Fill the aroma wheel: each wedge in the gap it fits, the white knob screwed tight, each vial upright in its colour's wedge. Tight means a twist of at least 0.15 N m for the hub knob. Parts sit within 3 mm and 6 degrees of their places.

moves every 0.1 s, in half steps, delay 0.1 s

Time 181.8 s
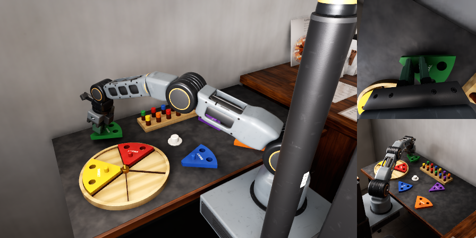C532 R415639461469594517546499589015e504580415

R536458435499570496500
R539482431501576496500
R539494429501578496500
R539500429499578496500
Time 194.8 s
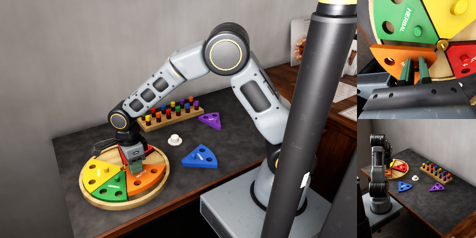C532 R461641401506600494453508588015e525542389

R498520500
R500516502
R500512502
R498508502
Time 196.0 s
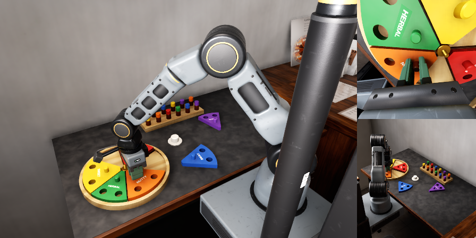C532 R460647401501600499452501588015e524543388

hold
R500500500500500500515
R500500500500500500510
hold
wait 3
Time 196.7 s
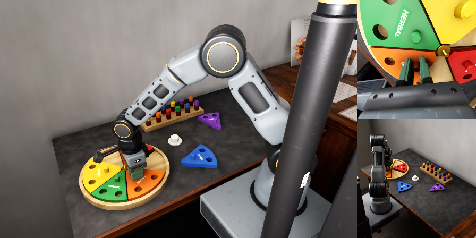C532 R460647401501600499452501588022e524543388

hold
hold
R500484500
R502470500
R513460506
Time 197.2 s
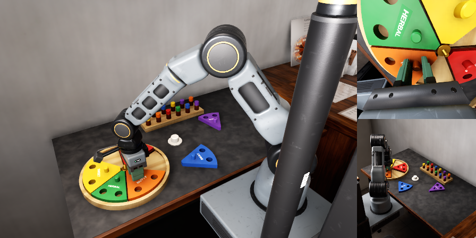C532 R460645401501600499452501588025e524542388

R528460514500502500508
R551474526500504500500
R571490537500506500500
R585498543500506500500
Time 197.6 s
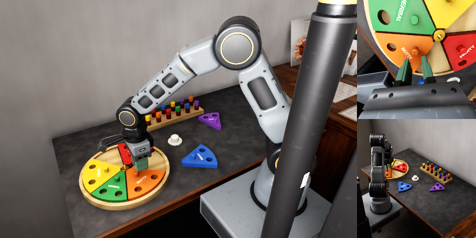C532 R466638404501600499453501588025e532538388

R589500544500506500500
R589500544502506500500
R589500544502506500500
R589500544500506500500
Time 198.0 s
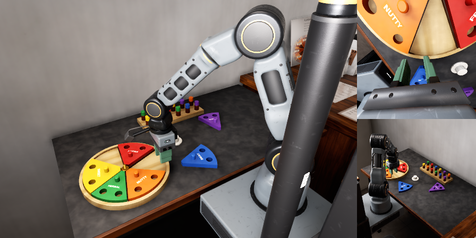C532 R485638414500600500457500591033e544533389

R587502543500506500500
R577506538500506498500
R562512531500506498500
R537518520
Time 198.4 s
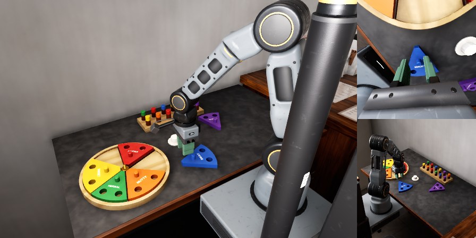C532 R503638423500600499462500592033e554530389

R517520509
hold
R502504502
hold
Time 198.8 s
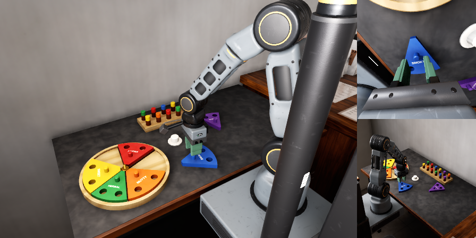C532 R508642426500600499463501593033e554530390

R500500500
hold
hold
hold
R498516502502500500500
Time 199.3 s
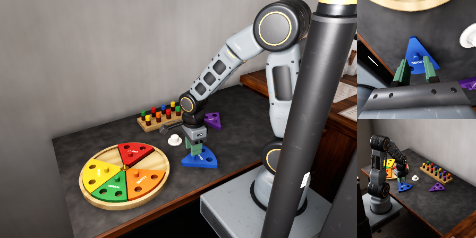C532 R508642426500600500463501593033e554530390

R498534502
R498538500
R500532500500498500467
R500520500
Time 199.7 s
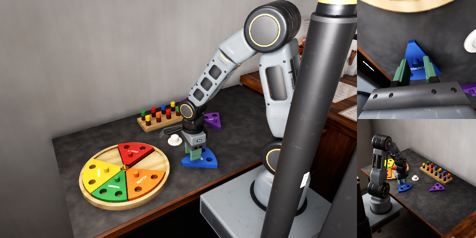C532 R508648426500600500463500593033e550532393

R500510500
hold
hold
hold
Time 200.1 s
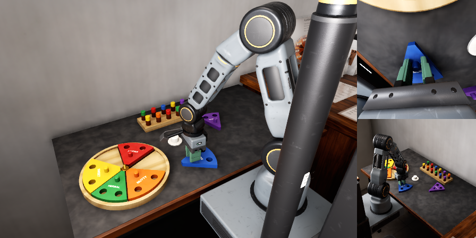C532 R508650426500600500462500593018e548533395

hold
hold
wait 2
R486484498
R466466495
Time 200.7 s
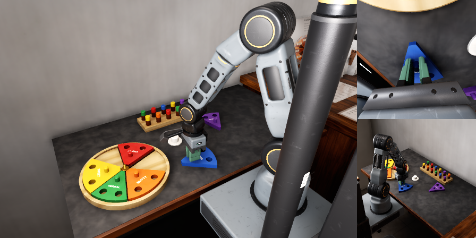C532 R508650426500600500462500593015e548533395

R441444491502502498500
R419434486503502496500
R403448484501500494500
R397470483501500494500
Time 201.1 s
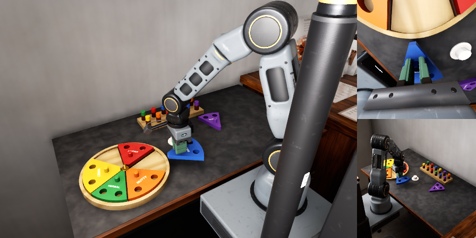C532 R494638423502600502463499593015e548532391

R397490483501502496500
R401498483501502496500
R413510485501502496500
R429520487
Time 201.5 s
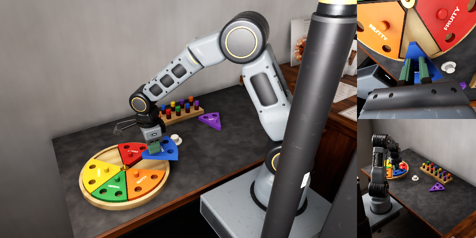C532 R472635419506600503464500593015e535537392

R457524492500500500500
R480522497500500500500
hold
R500504500
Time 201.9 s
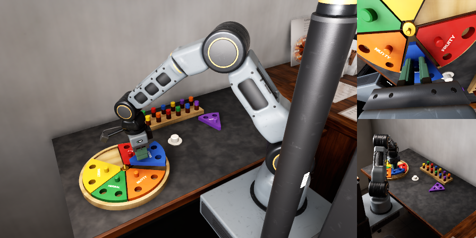C532 R464640418508600503464500593015e526542393

hold
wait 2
R502508498500498500500
R502518498502496500500
R502520498
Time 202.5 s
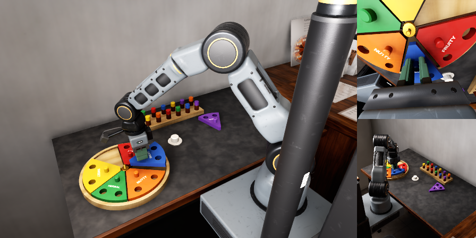C532 R464641418507600503464500593015e526542394

R500516498
R500512500
R498508500
R496504499
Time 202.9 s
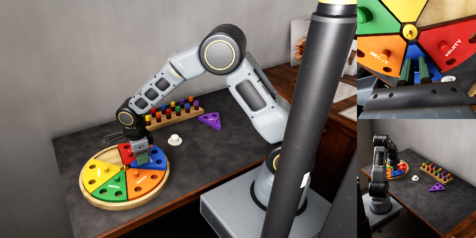C532 R464645417507600504463499593015e524544394

R496502499500500502500
R498502500497500506500
R502502500497500508500
R504502501497500508500
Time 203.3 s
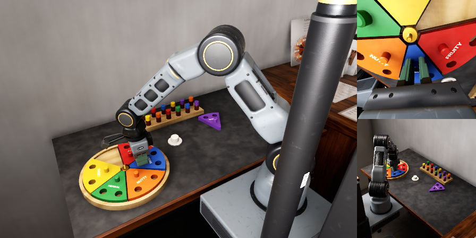C532 R463646417505600503463499593015e524544394

R502504500497500508500
hold
R502500502500500502500
hold
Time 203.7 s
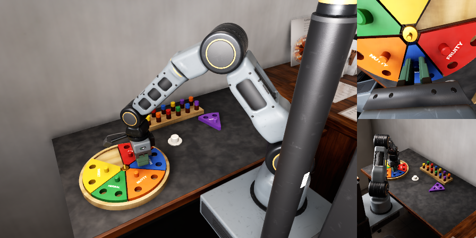C532 R464647417500600501463499593015e525543394

hold
R500500500500500500514
R500500500500500500510
hold
hold
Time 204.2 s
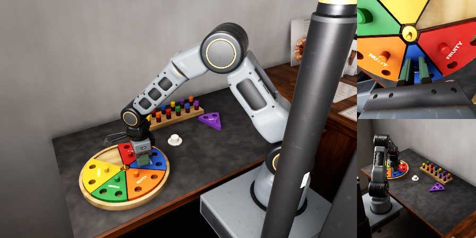C532 R464647417500600501463499593018e525543395

hold
hold
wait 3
R500486500
R502470500
